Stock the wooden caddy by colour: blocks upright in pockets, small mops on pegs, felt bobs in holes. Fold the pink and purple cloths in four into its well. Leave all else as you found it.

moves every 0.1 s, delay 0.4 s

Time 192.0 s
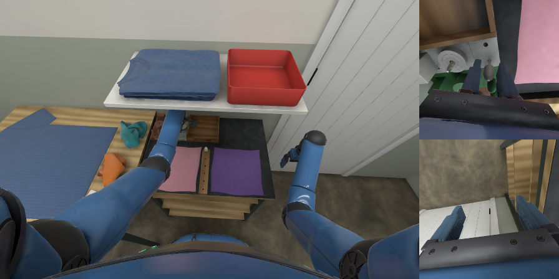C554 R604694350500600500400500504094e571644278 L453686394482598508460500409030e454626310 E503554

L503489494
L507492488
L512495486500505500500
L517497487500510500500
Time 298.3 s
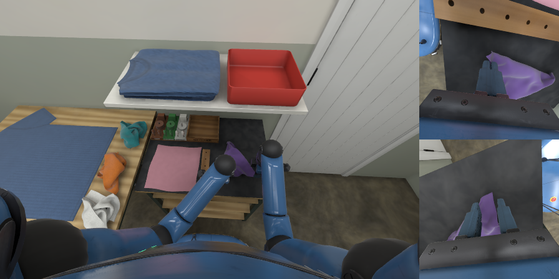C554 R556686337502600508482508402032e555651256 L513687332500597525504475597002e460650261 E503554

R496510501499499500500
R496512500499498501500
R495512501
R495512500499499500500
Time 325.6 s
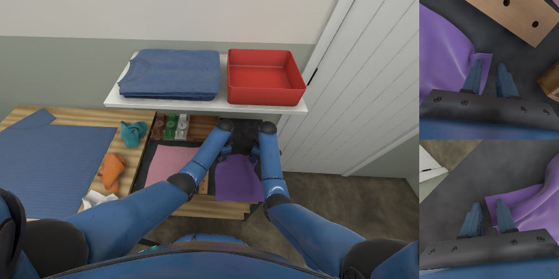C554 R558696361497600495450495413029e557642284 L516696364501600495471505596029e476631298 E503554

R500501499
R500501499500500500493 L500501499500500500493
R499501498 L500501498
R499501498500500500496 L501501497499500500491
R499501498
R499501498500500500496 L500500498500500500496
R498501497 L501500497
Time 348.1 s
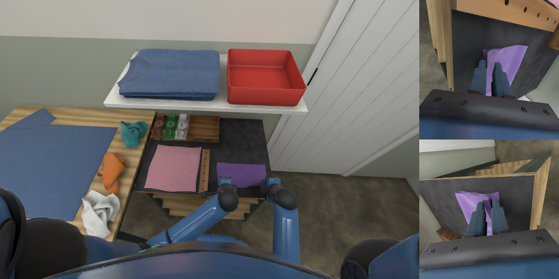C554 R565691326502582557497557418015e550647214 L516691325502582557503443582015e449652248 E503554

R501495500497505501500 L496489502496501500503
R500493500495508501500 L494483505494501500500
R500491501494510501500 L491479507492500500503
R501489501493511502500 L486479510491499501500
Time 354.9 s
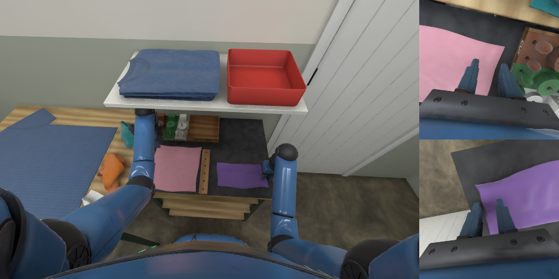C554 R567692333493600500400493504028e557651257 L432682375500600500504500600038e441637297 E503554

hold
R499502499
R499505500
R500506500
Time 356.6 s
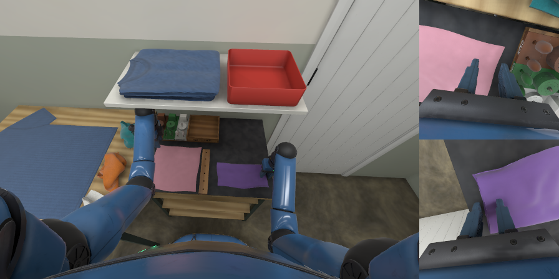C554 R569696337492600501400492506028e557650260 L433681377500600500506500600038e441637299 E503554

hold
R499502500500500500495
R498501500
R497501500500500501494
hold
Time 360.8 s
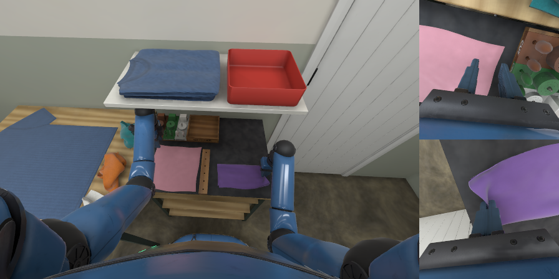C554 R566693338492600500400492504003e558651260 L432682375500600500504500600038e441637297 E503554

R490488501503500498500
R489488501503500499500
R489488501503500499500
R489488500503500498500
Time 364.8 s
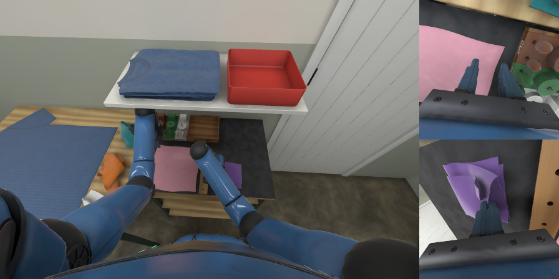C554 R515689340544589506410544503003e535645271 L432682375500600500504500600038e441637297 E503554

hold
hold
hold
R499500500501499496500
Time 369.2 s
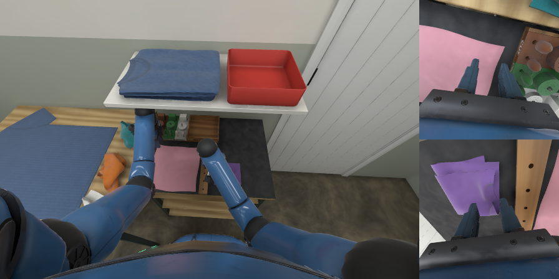C554 R510684340520597511402520503040e539647268 L432682375500600500504500600038e441637297 E503554

hold
R500500500500500500500
hold
hold
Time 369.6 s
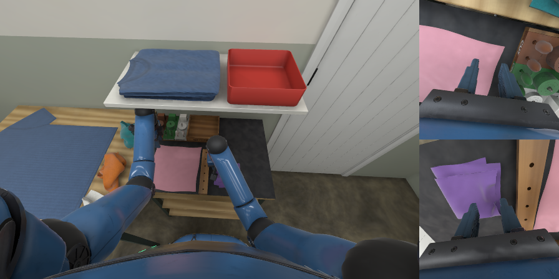C554 R512683340510599508401510504040e542648267 L432682375500600500504500600038e441637297 E503554

hold
R500504499499500500500
R500508499498500499500
R500511499497500499503
R499513499497500500500
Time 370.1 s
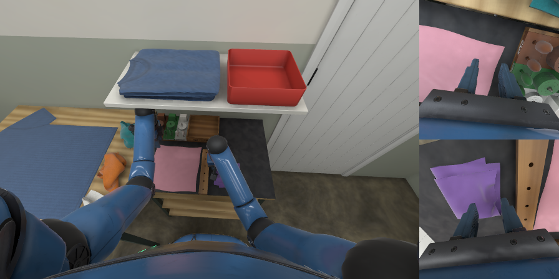C554 R512684340510599508401510504043e542648267 L432682375500600500504500600038e441637297 E503554

R499515498497501500500
R500514498497501500504
R500512499498500500500
R500510499498500499500
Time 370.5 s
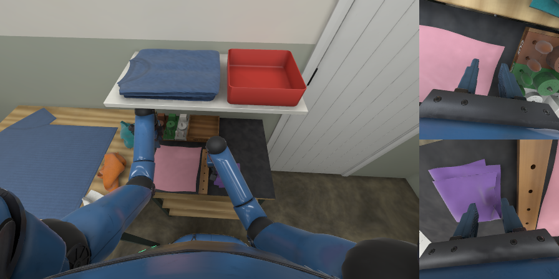C554 R512687340511599505401511504043e542648268 L432682375500600500504500600038e441637297 E503554

R500507499
R500504500
R500503500
R500503500
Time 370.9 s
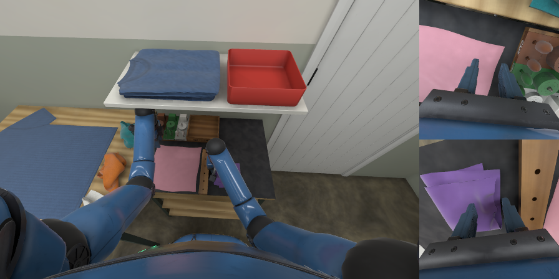C554 R512693339511599501401511504047e542648269 L432682375500600500504500600038e441637297 E503554

R500503499
R500502499
hold
hold
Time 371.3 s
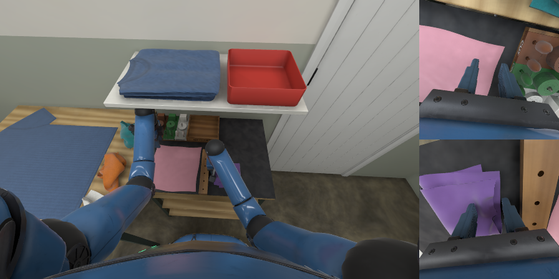C554 R511695339512599500401512504047e541647269 L432682375500600500504500600038e441637297 E503554

R501502499500500500496
R501502499500500500491
R502502499
R503502499499500499485
R504502499
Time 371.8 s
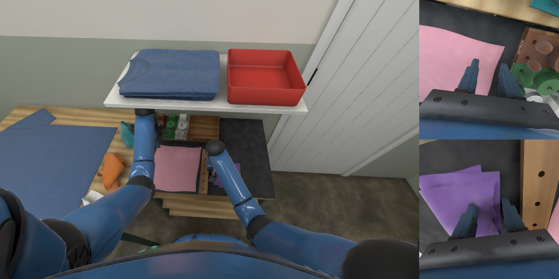C554 R511696339511599500401511504047e542648269 L432682375500600500504500600038e441637297 E503554

R505502500500500500490
R505502500
R505501499500500499494
R505501499
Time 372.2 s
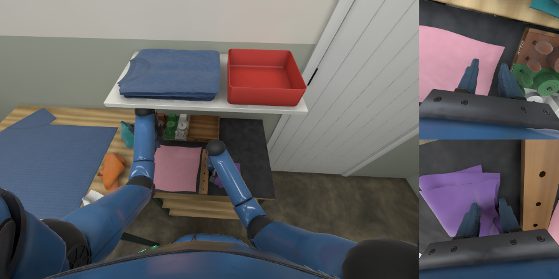C554 R512696339511599499401511504033e542648269 L432682375500600500504500600038e441637297 E503554

R503501500500500500495
R504501500
R504501499
R503501499
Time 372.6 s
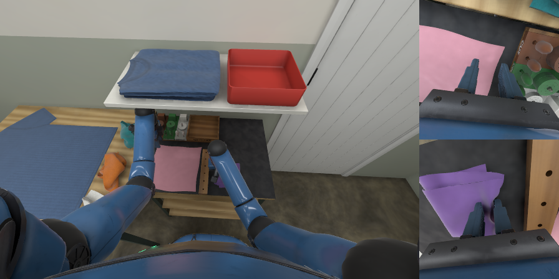C554 R514696339511599499401511506022e542647268 L433681377500600500506500600038e441637299 E503554

R502501500
R502501500
hold
hold
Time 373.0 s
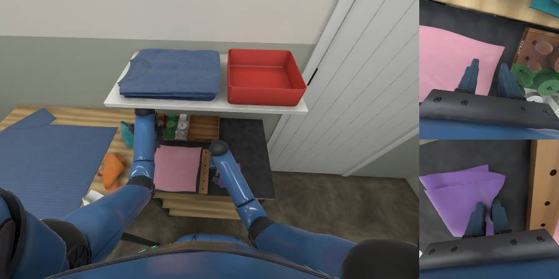C554 R515696339511599500401511504017e543648268 L432682375500600500504500600038e442637297 E503554

R501501500500500500494
R502501500500500500492
R503501500500500499492
hold
R502501499500500500494
R502502499500500500495
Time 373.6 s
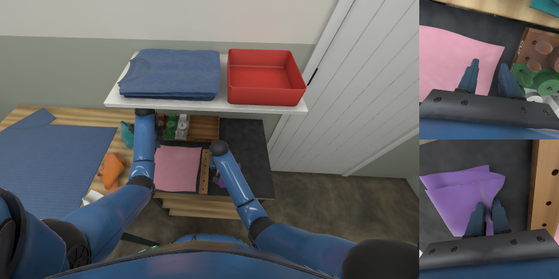C554 R515696339511599500401511504017e543648268 L432682375500600500504500600038e442637297 E503554

hold
hold
hold
R501501500
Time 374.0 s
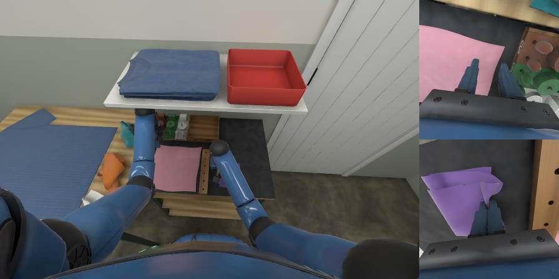C554 R516696339512599500401512504006e543648268 L432682375500600500504500600038e441637297 E503554

R501500500
R501500499
R501499499
R500498500
R500498500
R500498500
R500498500
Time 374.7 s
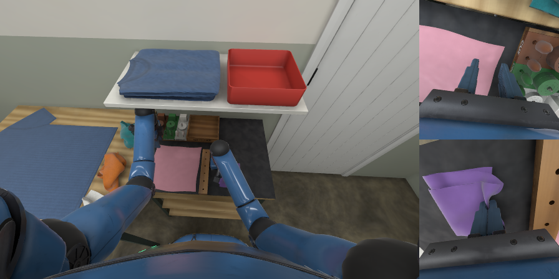C554 R516696339512599500401512504005e543648267 L432682375500600500504500600038e441637297 E503554

R500498500
R500497500
hold
R500498500
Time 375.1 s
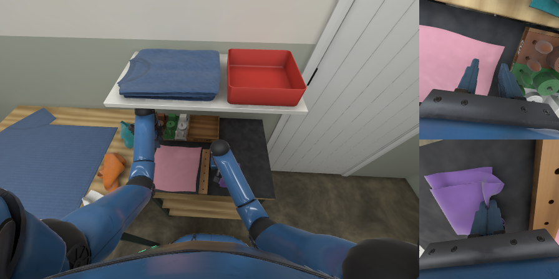C554 R516695339512599500401512504005e543648267 L432682375500600500504500600038e441637297 E503554

R500498500
R500497500
R500497500
R500498500
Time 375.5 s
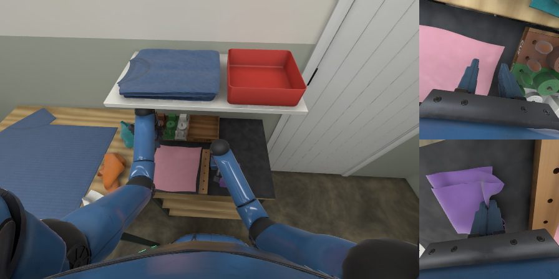C554 R516694338512599500401512504005e543648267 L432682375500600500504500600038e441637297 E503554

hold
hold
R501497500
R503493500501499500500
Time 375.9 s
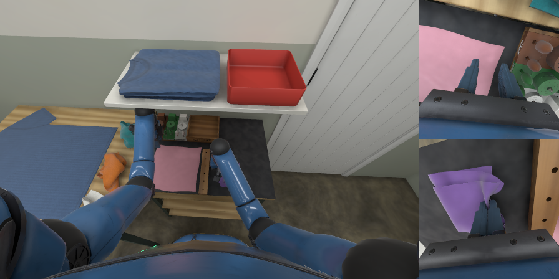C554 R516693339512599500401512504005e543648268 L432682375500600500504500600038e441637297 E503554

R505490501
R507488501502500500500
R508485501503500499500
R509484501503499499500
R509483501504498499500
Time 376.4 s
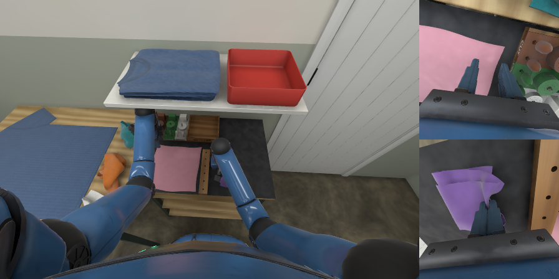C554 R517690339512599501401512504005e544648267 L432682375500600500504500600038e441637297 E503554

R509483502505496499500
R508483502505495498500
R508483503506494498500
R508483503506493498500
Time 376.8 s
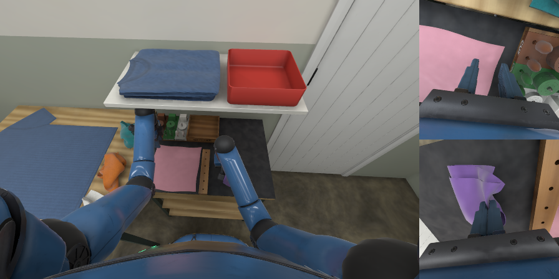C554 R520685339512599505401512503005e544648267 L432682375500600500504500600038e441637297 E503554

R507483504506491497500
R504485505504488494500
R501487505502486493500
R499488506502485493500
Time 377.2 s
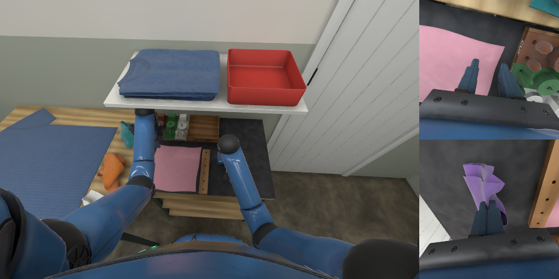C554 R524677341513598515401514496005e546649264 L432682375500600500504500600038e441637297 E503554

R499489506502485493500
R499490505502487493500
R499491504502488494500
R500492503501491495500
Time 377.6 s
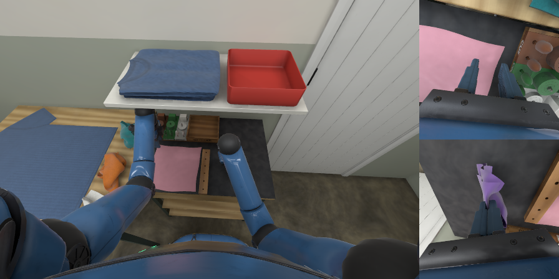C554 R525670343518595524406524476005e545649264 L432682375500600500504500600038e441637297 E503554

R500494502501494497500
R500497502501496498500
hold
R500500500500500500500
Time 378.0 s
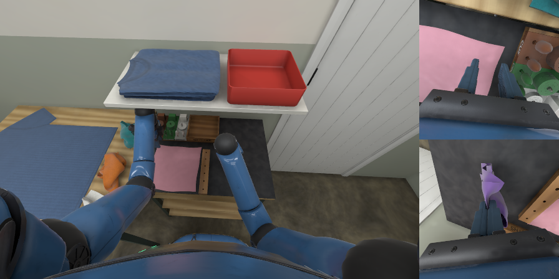C554 R525667345522593530413532462005e544649264 L432682375500600500504500600038e441637297 E503554

hold
hold
hold
hold
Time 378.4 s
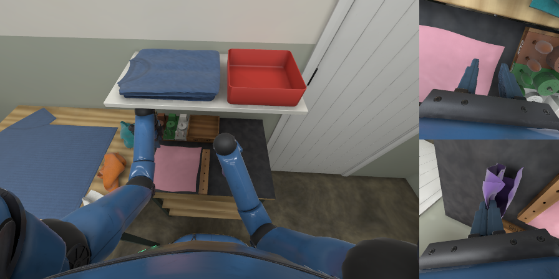C554 R525665346523592531416535458005e544649264 L432682375500600500504500600038e441637297 E503554

hold
hold
hold
hold
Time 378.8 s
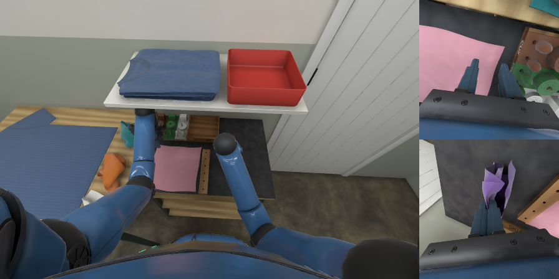C554 R525666346523592531416535458005e544649264 L432682375500600500504500600038e441637297 E503554

hold
hold
hold
hold
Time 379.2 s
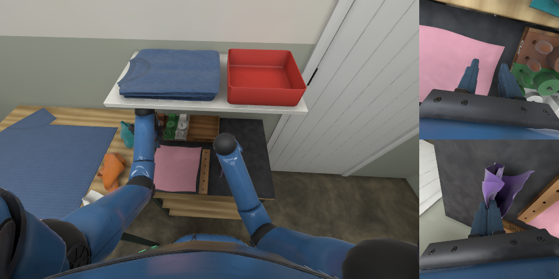C554 R525666346523592531416535458005e544649264 L432682375500600500504500600038e441637297 E503554

hold
hold
hold
hold
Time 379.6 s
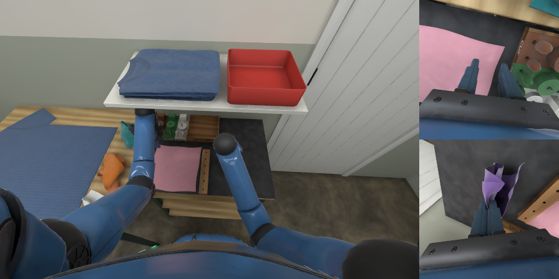C554 R525666346523592531416535458005e544649264 L432682375500600500504500600038e441637297 E503554

hold
hold
hold
hold
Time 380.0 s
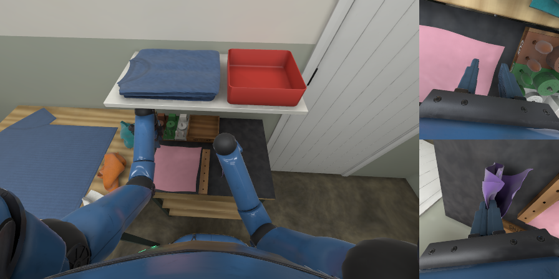C554 R525666346523592531416535458005e544649264 L432682375500600500504500600038e441637297 E503554

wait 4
R499499500500499499500
R498498502500497498500
R498498503501496497500
R497497504501495497500
R496496506501494496500
R496495507502492494500
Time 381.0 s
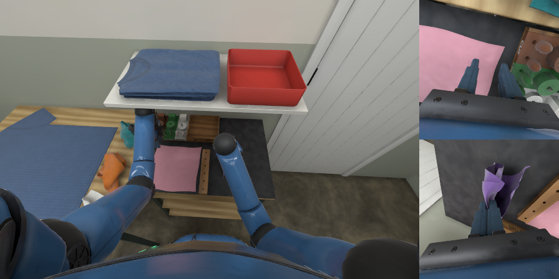C554 R525665346523592531416535458005e544649264 L432682375500600500504500600038e441637297 E503554

R496496507502491493500
R495495508502491494500
R494494508503491494500
R494495508503490493500
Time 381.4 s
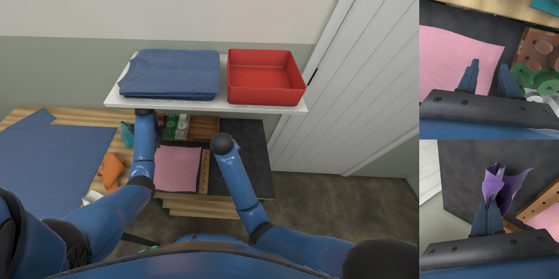C554 R524664348525591534421540452005e543649266 L432682375500600500504500600038e441637297 E503554

R494496509502490493500
R493495510502491493500
R491495512503491494500
R490496513504490495500
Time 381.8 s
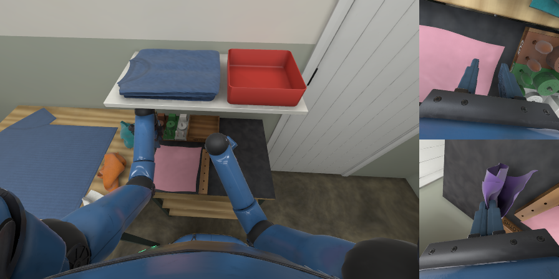C554 R521662351528587541433549444005e541648266 L432682375500600500504500600038e441637297 E503554

R488497514505489496500
R487497516505490497500
R486497516505490497500
R486497516505490496500
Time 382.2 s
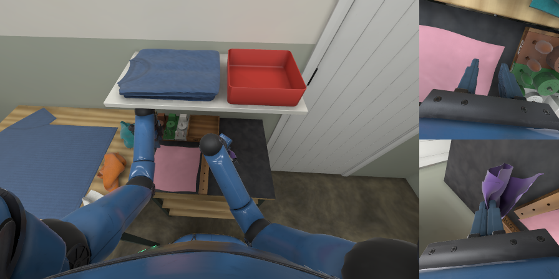C554 R518660356531582548447557437005e539648267 L432682375500600500504500600038e441637297 E503554

R486497516505490496500
R486497517504489496500
R486498516504489496500
R486498516505490497500
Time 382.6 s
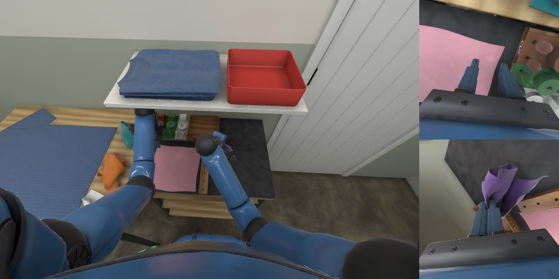C554 R512659362527577559460564434005e538647268 L432682375500600500504500600038e441637297 E503554

R486497516505490497500
R487497517504491497500
R487498517503493498500
R488499517503494499500
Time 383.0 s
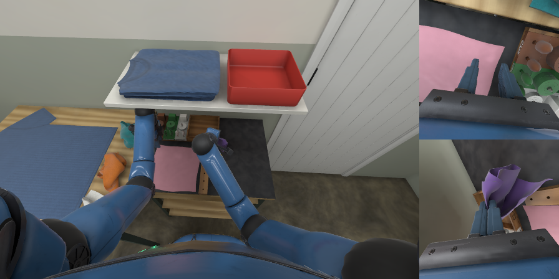C554 R505658371521570568477571434005e536646270 L432682375500600500504500600038e441637297 E503554

R489499517502495500500
R489500517502496500500
R489500518502496500500
R489499518502495500500
